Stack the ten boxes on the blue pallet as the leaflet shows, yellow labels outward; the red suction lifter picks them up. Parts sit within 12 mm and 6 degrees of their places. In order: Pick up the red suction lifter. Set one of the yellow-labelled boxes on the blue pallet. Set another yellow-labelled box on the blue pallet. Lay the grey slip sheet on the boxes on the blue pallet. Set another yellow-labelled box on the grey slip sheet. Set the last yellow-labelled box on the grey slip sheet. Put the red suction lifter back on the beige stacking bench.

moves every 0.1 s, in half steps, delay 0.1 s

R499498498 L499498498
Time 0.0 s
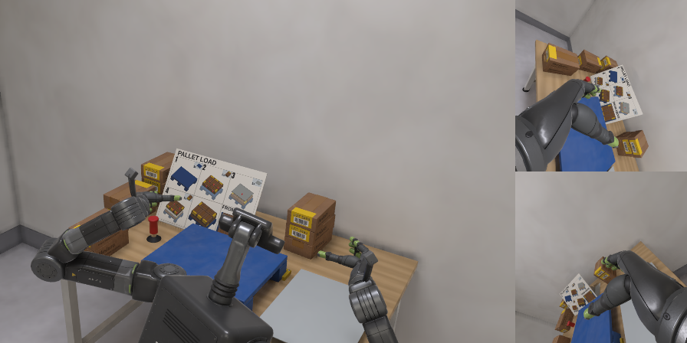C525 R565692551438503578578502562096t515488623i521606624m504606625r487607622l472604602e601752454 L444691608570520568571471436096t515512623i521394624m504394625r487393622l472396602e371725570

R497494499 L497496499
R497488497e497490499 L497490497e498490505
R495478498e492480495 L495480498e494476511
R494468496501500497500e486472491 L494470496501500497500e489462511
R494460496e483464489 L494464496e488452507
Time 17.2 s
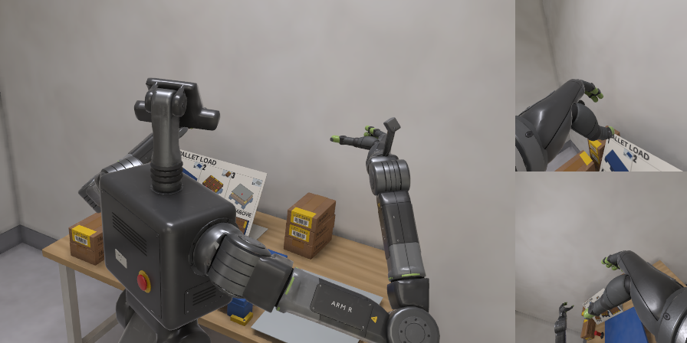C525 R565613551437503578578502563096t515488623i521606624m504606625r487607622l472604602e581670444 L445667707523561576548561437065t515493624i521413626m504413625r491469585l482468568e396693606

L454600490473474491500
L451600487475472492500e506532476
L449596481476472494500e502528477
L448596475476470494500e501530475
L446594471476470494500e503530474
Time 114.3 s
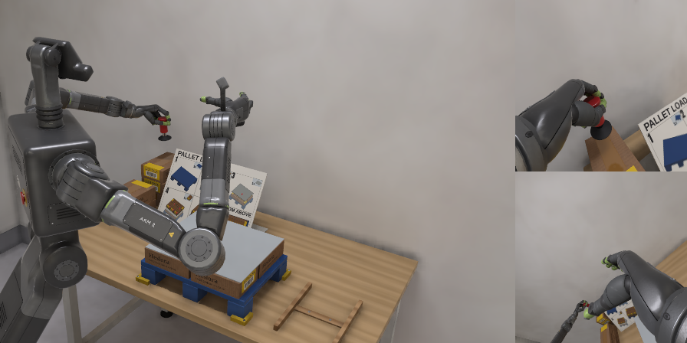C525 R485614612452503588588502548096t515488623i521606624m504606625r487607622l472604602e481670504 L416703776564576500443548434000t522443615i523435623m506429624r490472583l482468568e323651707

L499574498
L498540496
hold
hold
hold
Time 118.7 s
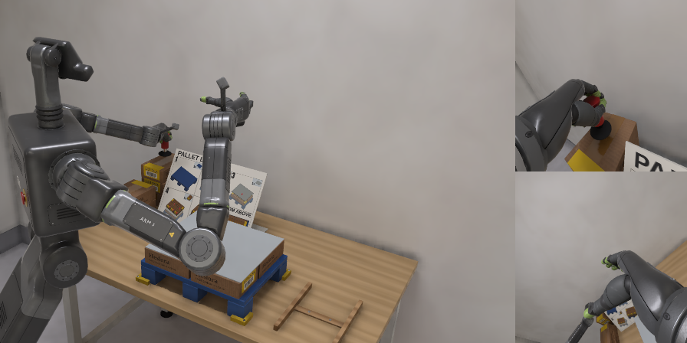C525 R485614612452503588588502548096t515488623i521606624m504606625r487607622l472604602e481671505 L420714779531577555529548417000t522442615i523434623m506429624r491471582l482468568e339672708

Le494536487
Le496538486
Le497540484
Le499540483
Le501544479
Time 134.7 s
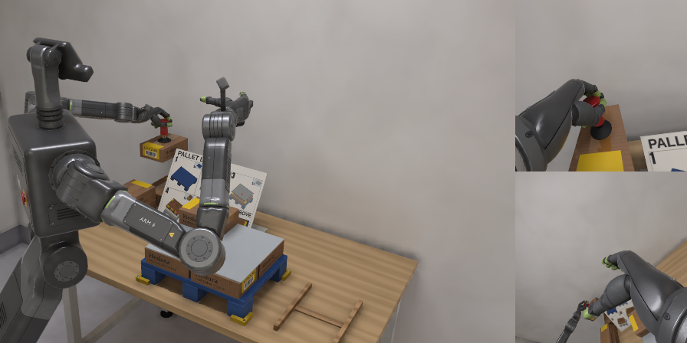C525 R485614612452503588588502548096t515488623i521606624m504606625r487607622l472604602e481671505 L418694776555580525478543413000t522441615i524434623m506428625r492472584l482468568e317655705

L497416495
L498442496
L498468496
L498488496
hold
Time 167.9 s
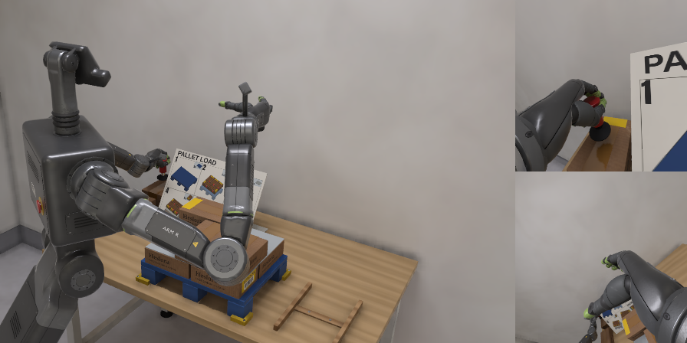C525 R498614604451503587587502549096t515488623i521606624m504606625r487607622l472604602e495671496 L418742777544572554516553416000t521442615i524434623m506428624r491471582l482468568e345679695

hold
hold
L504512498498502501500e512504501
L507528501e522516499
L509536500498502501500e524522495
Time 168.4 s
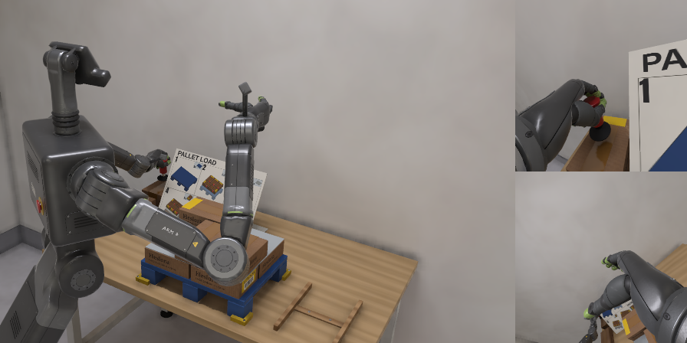C525 R498613604451503587587502549096t515488623i521606624m504606625r487607622l472604602e495671496 L419744777544573553515552416000t521442615i524434623m506428624r491471582l482468568e347680695

L507536501
L504528500
L501524497498500501500
L498512501496500500500
L498506501493500499500
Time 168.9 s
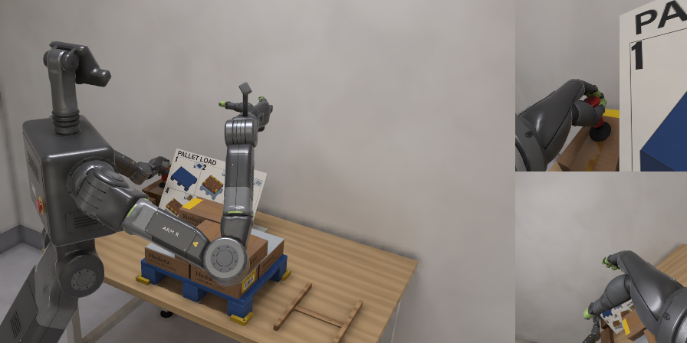C525 R498613603451503587587502549096t515488623i521606624m504606625r487607622l472604602e495671496 L419751778544573551515551415000t521442615i524434623m506428624r491471581l482468568e351684694

L498506501493500499500
L500502500493500499500
L499492498497500499500
L501480497502502499500
L500458496504500500500
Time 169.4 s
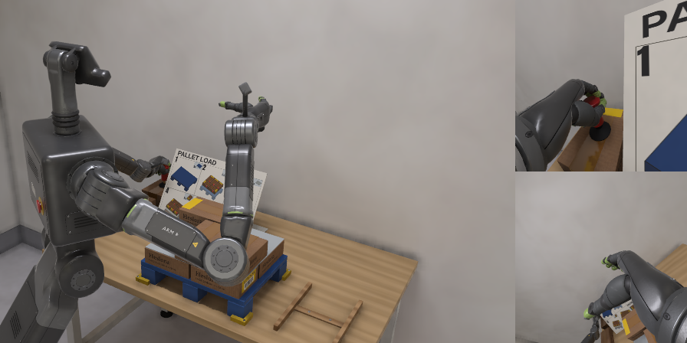C525 R498614604451503587587502549096t515488623i521606624m504606625r487607622l472604602e495671496 L419751778545575548514547413000t521442615i524434623m506428624r491471581l482468568e350683694

L500436496504500500500
L498432496
L498438496
L498458496
hold
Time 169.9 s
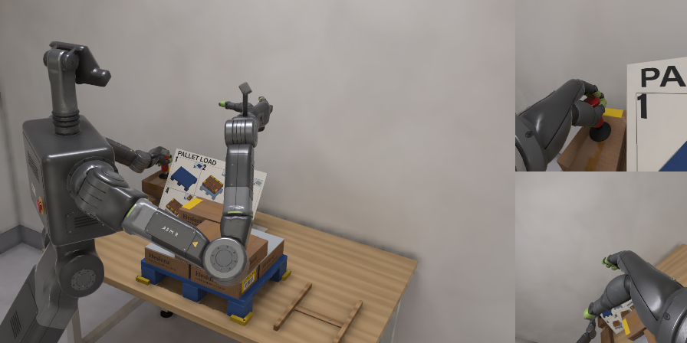C525 R498613604451503587587502549096t515488623i521606624m504606625r487607622l472604602e495671496 L420738778545574550515549414000t521442615i524434623m506428624r491471581l482468568e344676696

hold
L499494498
hold
L498492496503500501500
L498478496
L498454496
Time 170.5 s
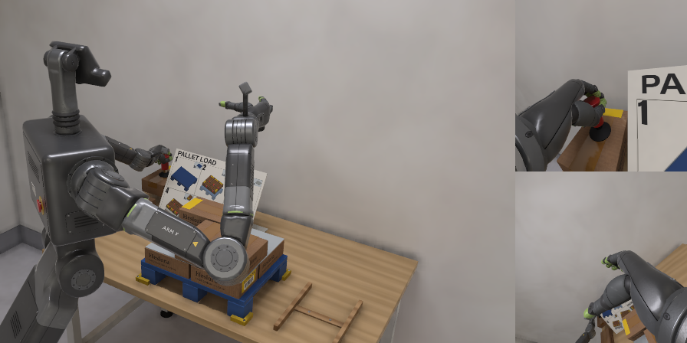C525 R498614604451503587587502549096t515488623i521606624m504606625r487607622l472604602e495671496 L420738778545574550514549414000t521442615i524434623m506428624r491471581l482468568e344676696

L498420496
L498396496
L500382496
L500378496
L500378496
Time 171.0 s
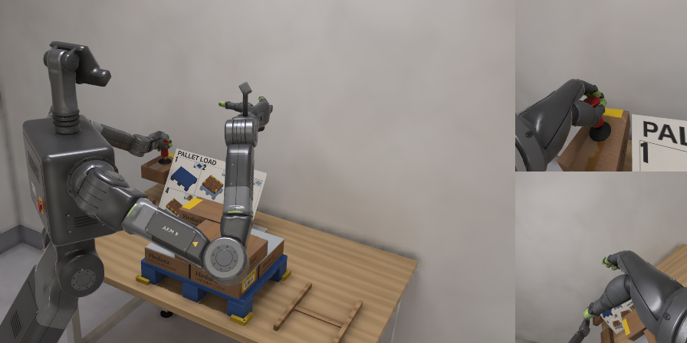C525 R498613604451503587587502549096t515488623i521606624m504606625r487607622l472604602e495671496 L420717778545574550515549414000t521442615i524434623m506428624r491471581l482468568e337664697

L500376496
L500378496
L500378496
L509388481501504502500
L524408456501512502500
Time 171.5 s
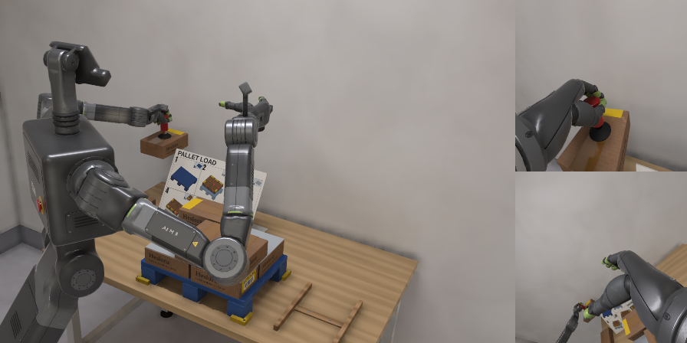C525 R498614604451503587587502549096t515488623i521606624m504606625r487607622l472604602e495671496 L420688777545574550514549414000t521442615i524434623m506428624r491471581l482468568e332654696

L541440432500522500500
L554470416500528500500
L560488406500530500500
L561496403501530502500
L560496402501532502500
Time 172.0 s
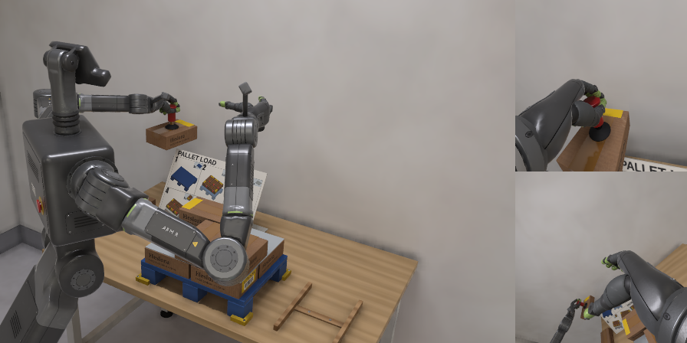C525 R498614604451503587587502549096t515488623i521606624m504606625r487607622l472604602e495671496 L433679759554574540497549413000t521442615i524434623m506428624r491471581l482468568e330653696

L558496402500532500500
L559496404500530500500e517504508
L561496403500530500500
L563494403500532500500
L559496404501532502500
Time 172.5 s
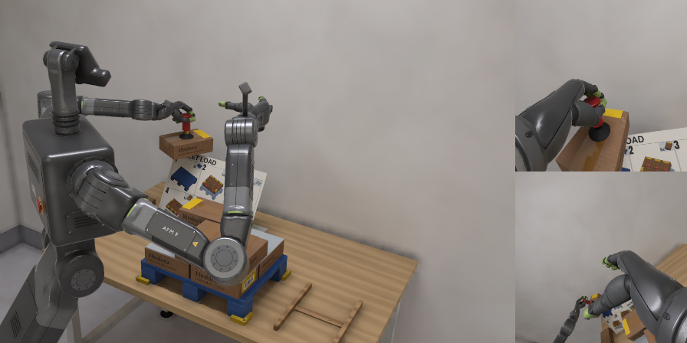C525 R498614604451503587587502549096t515488623i521606624m504606625r487607622l472604602e495671496 L450679736562574524474549417000t521442615i524434623m506428624r491471581l482468568e335655697

L559494404501532502500
L561494403500532500500
L561494403500532500500
L561494403500532500500
L561496403500532500500e554518508
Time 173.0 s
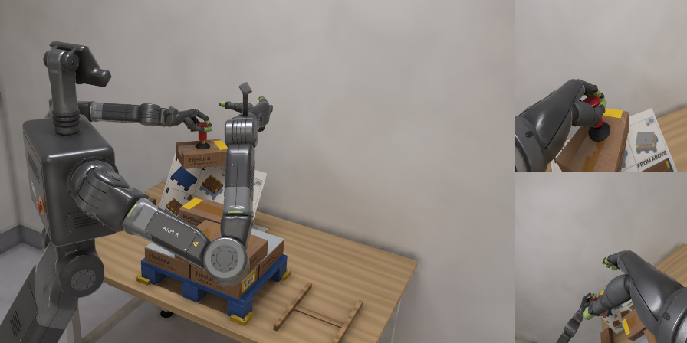C525 R498614604451503587587502549096t515488623i521606624m504606625r487607622l472604602e495671496 L466679712566575506452548427000t521442615i524434623m506428624r491471581l482468568e345662700

L561498403500532500500e558518506
L560504406501532502500e563518504
L558512407501532502500e566522500
L558520407502530499500e565528497
L557522410502530499500e567526493
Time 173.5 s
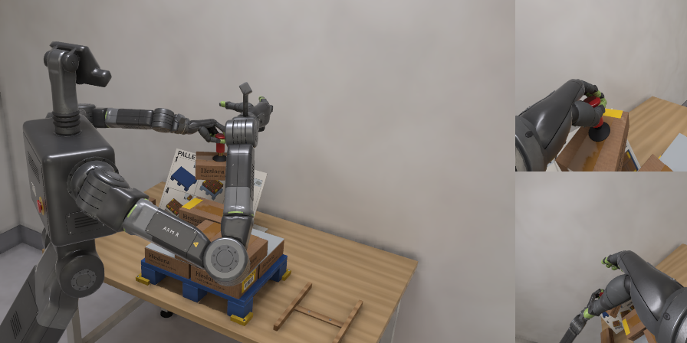C525 R499614604451503587587502549096t515488623i521606624m504606625r487607622l472604602e495671496 L483682689564576488433547443000t521442615i524434623m506428624r491471581l482468568e361667701

L559526409500530500500e568526490
L560526411500530500500e572520489
L559526409500532500500e575516485
L560524411502532499500e576510483
L560526411502530499500e578504479
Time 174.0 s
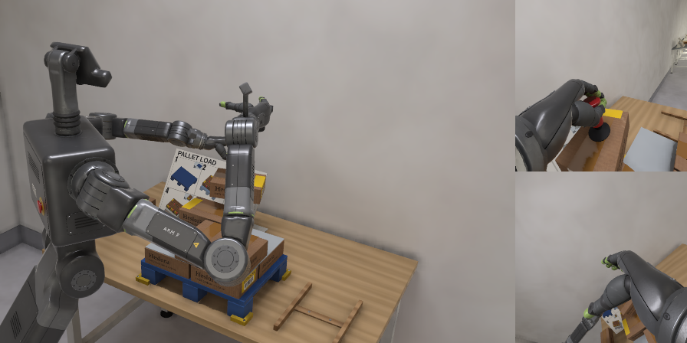C525 R499614603451503587587502549096t515488623i521606624m504606625r487607622l472604602e495671496 L499690666558576471420547463000t521442615i524434623m506428624r491471581l482468568e380672698

L558526411500530500500e581496476
L554538418500528500500e575498472
L547556430499524498500e567508469
L536568448502518499500e552518469
L519564469502512499500e533524476
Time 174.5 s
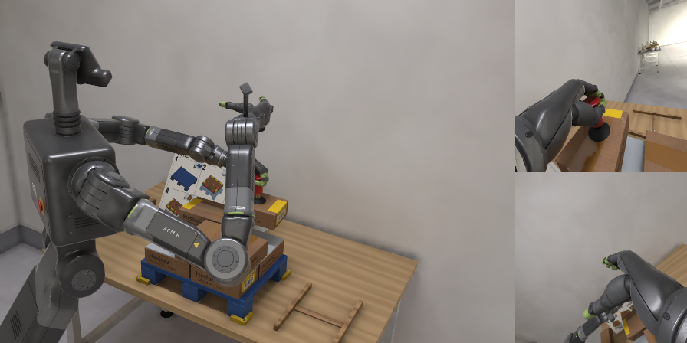C525 R499614603451503587587502549096t515488623i521606624m504606625r487607622l472604602e495671496 L514702645550575457414547483000t521442615i524434623m506428624r491471581l482468568e398674692

L507544486e517520483
L498520496e506510493
hold
L496494502500500500500
hold
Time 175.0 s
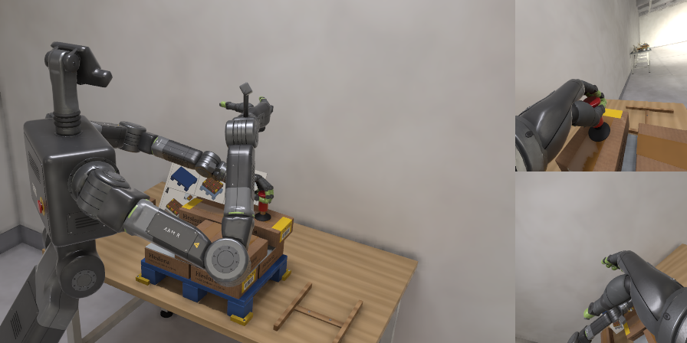C525 R499614603451503587587502549096t515488623i521606624m504606625r487607622l472604602e495671496 L516710643548576456413547486000t521442615i524434623m506428624r491471581l482468568e400676690

hold
hold
L475502498498500496500
L457508498494500496500
L452514496
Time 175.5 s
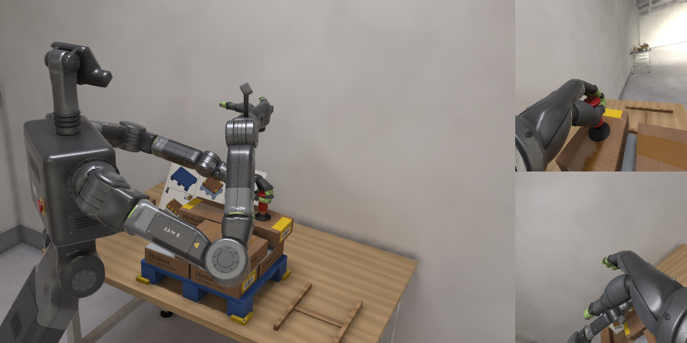C525 R499614603451503587587502549096t515488623i521606624m504606625r487607622l472604602e495671496 L514711642549575455413548485000t521442615i524434623m506428624r491471582l482468568e396680690

L464512494
L480514494
L489516496
L497512497
L497510499500500500500
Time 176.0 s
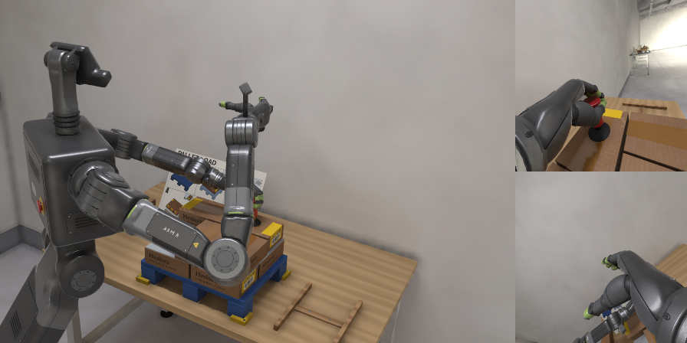C525 R499614603451503587587502549096t515488623i521606624m504606625r487607622l472604602e495671496 L508716641549573453414548484000t521442615i524434623m506428624r491471581l482468568e391685690

L502508499500500509500
L507504501498500519500
L514502502496500529500
L517502503495500531500
L517502503495500531500
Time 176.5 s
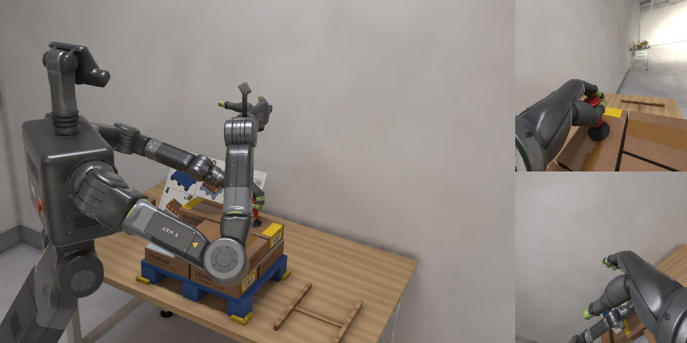C525 R498613603451503587587502549096t515488623i521606624m504606625r487607622l472604602e495671496 L510715641541577451409538484000t521442615i524435623m506427624r491470582l482468568e399672692

L513502505496498530500e552406493
L509504505498498525500e546418490
L506504504499500516500
L500506504498500510500
hold
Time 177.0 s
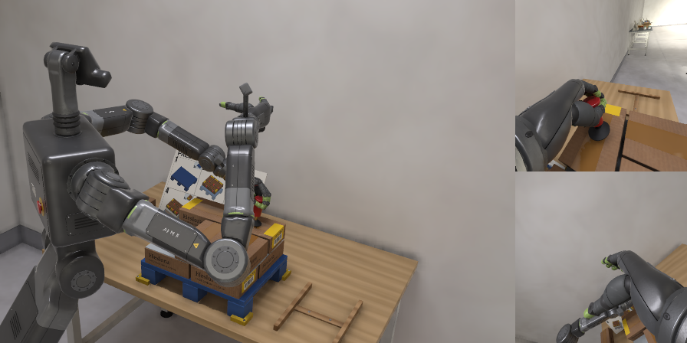C525 R499614603451503587587502549096t515488623i521606624m504606625r487607622l472604602e496671496 L513714642527582449404521483000t521442615i524434623m506428624r491470582l482468568e408656691

hold
hold
hold
L493484503501498502500
L488462512501496502500
L477448537500486496500
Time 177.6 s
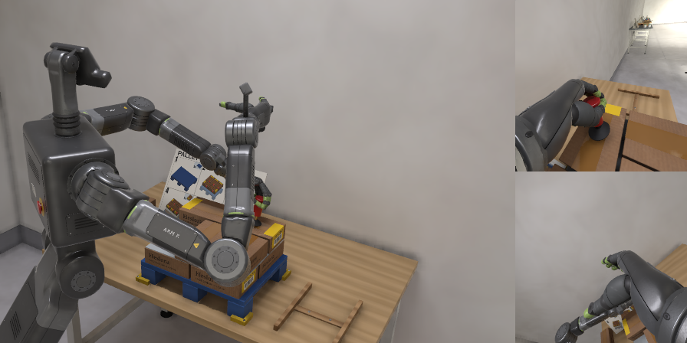C525 R499614603451503587587502549096t515488623i521606624m504606625r487607622l472604602e496671496 L512712642526582449404520482000t521442615i524434623m506428624r491470582l482468568e406654692

L462458560502478490500
L452472577503470488500
L451480580503470488500
L461488569504474489500
L471492551504480494500
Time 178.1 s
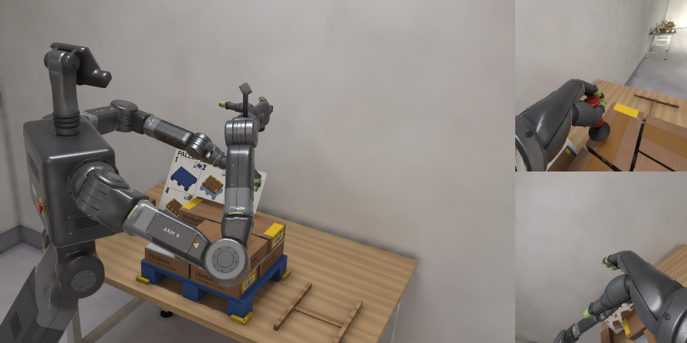C525 R498613603451503587587502549096t515488623i521606624m504606625r487607622l472604602e496671496 L503704658543580458411528463000t521442615i524434623m506428624r491470582l482468568e387663699

L484494527503488497500
hold
hold
hold
hold
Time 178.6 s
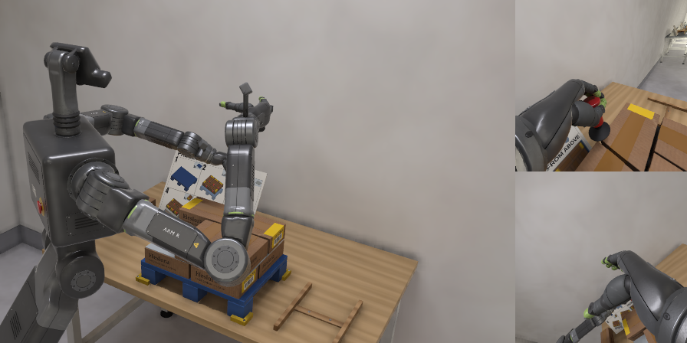C525 R499614603451503587587502549096t515488623i521606624m504606625r487607622l472604602e496671496 L501704664547580463415530457000t521442615i524434623m506428624r491470582l482468568e383665699

L497498499
hold
L495500498
hold
hold
L498498501
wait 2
B498503502
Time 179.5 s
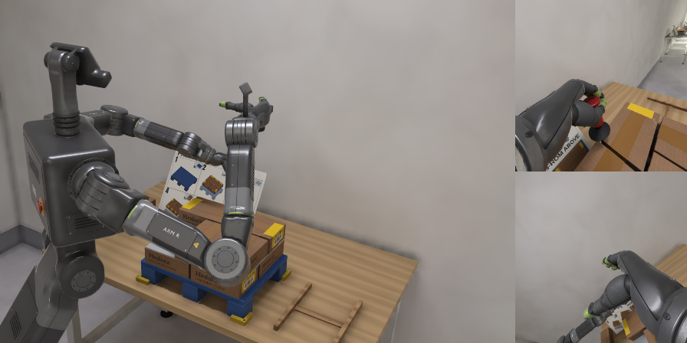C525 R499614603451503587587502549096t515488623i521606624m504606625r487607622l472604602e496671496 L500704664547580463415530457000t521442615i524434623m506428624r491470582l482468568e383666699

B492510509
B483520518
B474530526
B466538533
B461544538
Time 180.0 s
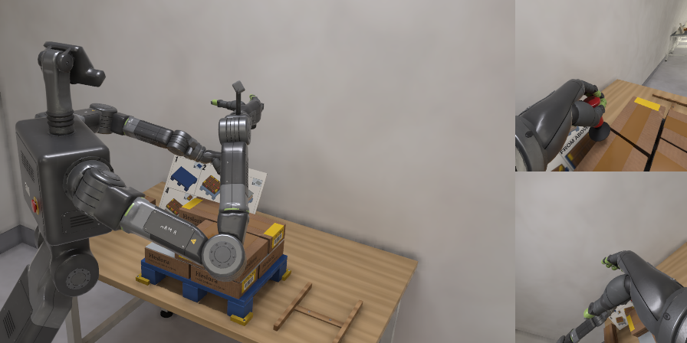C525 R485614613446502584584502554096t515488623i521606624m504606625r487607622l472604602e486670509 L483704674549580466418530452000t521442615i524434623m506428624r491470582l482468568e358665703

B459546541
B460545540
B462542538
B466538534
L503498495500500500500 B473530527
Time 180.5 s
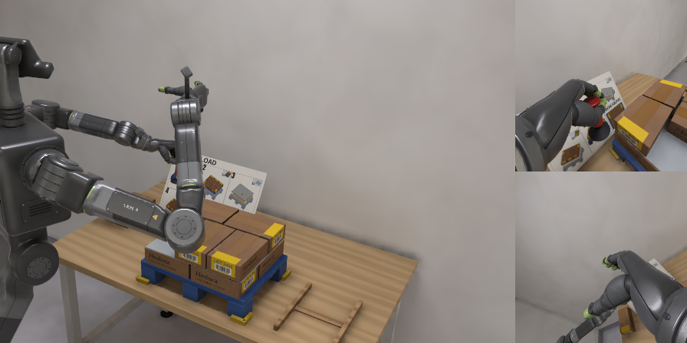C525 R445613636434503575575502566096t515488623i521606624m504606625r487607622l472604602e463671532 L435704695554580473426530440000t521442615i524434623m506428624r491470582l482468568e310666705

B481522519
B491511510
hold
hold
L506500501
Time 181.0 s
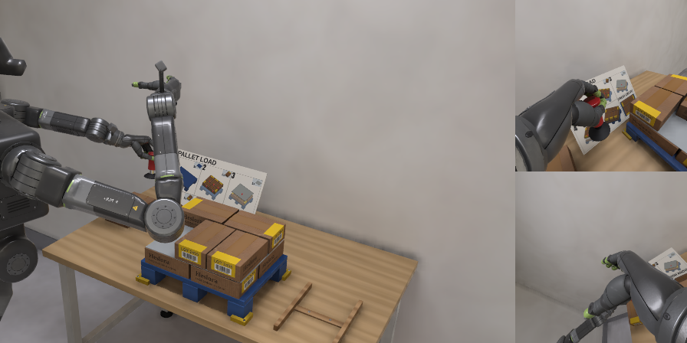C525 R433613641431503572572502569096t515488623i521606624m504606625r487607622l472604602e457671536 L419704699556579476429531437000t521442615i524434623m506428624r491470582l482468568e298666705

hold
hold
hold
hold
hold
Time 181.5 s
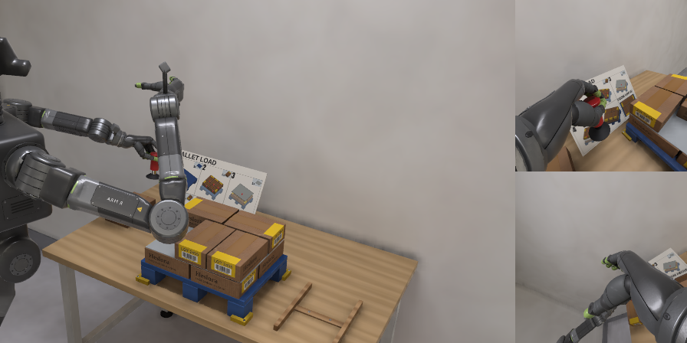C525 R433613641431503572572502569096t515488623i521606624m504606625r487607622l472604602e457671537 L419704700556579476429530437000t521442615i524434623m506428624r491470582l482468568e297666705

hold
hold
L494500501
L480512514502492498500
L466528528505484495500
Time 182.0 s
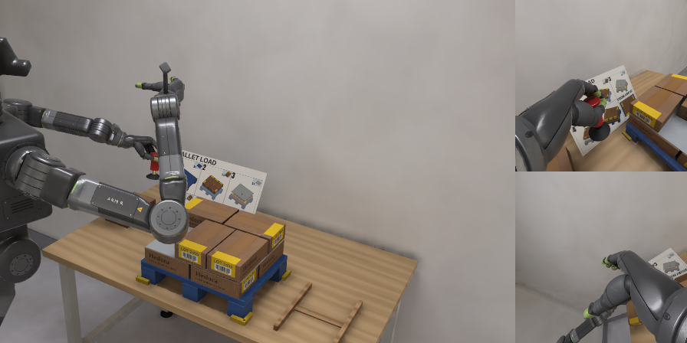C525 R433614641431503572572502569096t515488623i521606624m504606625r487607622l472604602e457671537 L419704700556580476429530437000t521442615i524434623m506428624r491470582l482468568e296667704

L451548545507478493500
L444560553509474492500
L439570558509472492500
L441572557511470492500
L441572557511470492500e459560465
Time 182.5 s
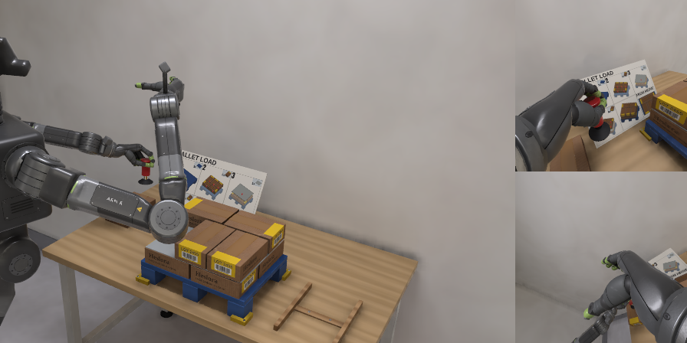C525 R433614641431503572572502569096t515488623i521606624m504606625r487607622l472604602e457671537 L407719712563577493445538426000t521442615i524434623m506428624r491470582l482468568e284682698

L443572557511470494500e465556464
L443570557513470494500e471554463
L447570554513472496500
L455560545511476496500
L466544535508482497500
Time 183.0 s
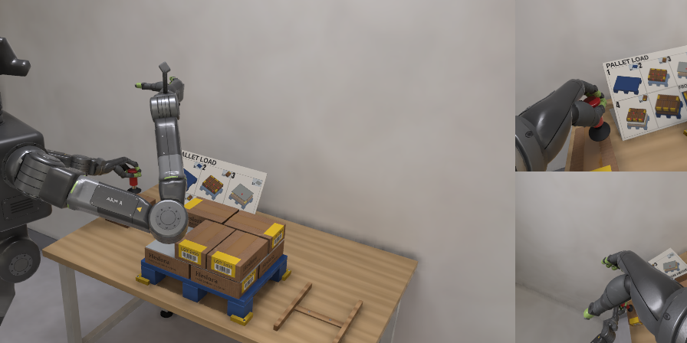C525 R433614641431503572572502569096t515488623i521606624m504606625r487607622l472604602e457671537 L393737727565574517467548419000t521442615i524434623m506428624r491471582l482468568e277695688

L481524518504490499500
hold
L498496500502498500500
L500496498
hold
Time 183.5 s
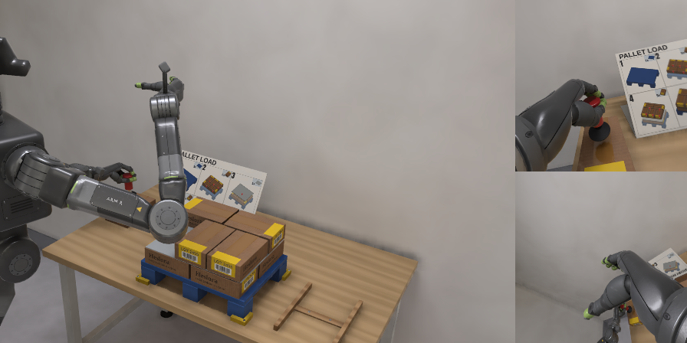C525 R433614641431503572572502569096t515488623i521606624m504606625r487607622l472604602e457671537 L389741731565573524473551418000t521442615i524434623m506428624r491471582l482468568e277698686

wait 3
L500496500
hold
L500496500
hold
hold
L500514500
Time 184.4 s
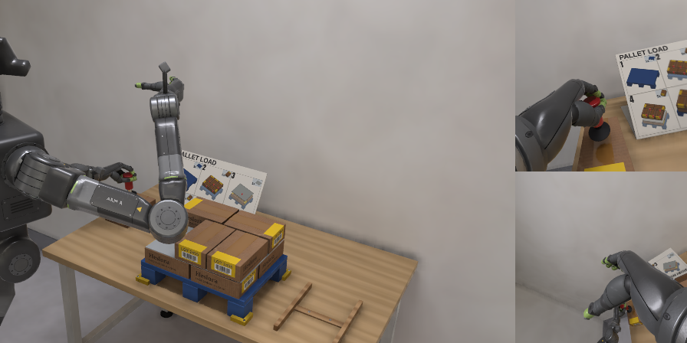C525 R433614641431503572572502569096t515488623i521606624m504606625r487607622l472604602e457671537 L389741731565572524473551418000t521442615i524434623m506428624r491471582l482468568e277698686

L500528500498500500500
L500538498
L500536498
L500532498
L498524500498500502500e508506497
